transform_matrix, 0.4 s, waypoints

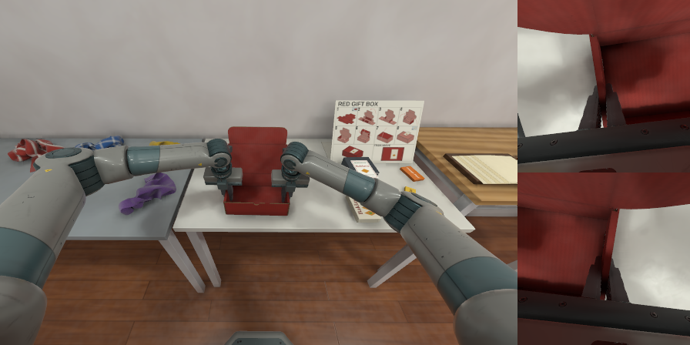R 633 -108 817, 16 -1 -99, -2 -100 0, 9. L 633 127 827, 16 0 -99, -1 -100 -1, 9. Base. Head 0 43. Camera 134 1 1437, 73 0 -69, 1 -100 0
right matrix: 0.988 -0.019 0.156 0.633 -0.018 -1.000 -0.005 -0.108 0.156 0.002 -0.988 0.817; gripper: 0.009
left matrix: 0.987 -0.015 0.157 0.633 -0.015 -1.000 0.003 0.127 0.157 -0.005 -0.988 0.827; gripper: 0.009
base: 0.000 0.000 0.000
head: 0.006 0.756

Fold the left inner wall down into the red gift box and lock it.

right matrix: 0.988 -0.016 0.154 0.634 -0.015 -1.000 -0.007 -0.108 0.154 0.004 -0.988 0.816; gripper: 0.026
left matrix: 0.988 -0.014 0.155 0.634 -0.015 -1.000 0.003 0.125 0.155 -0.005 -0.988 0.827; gripper: 0.026
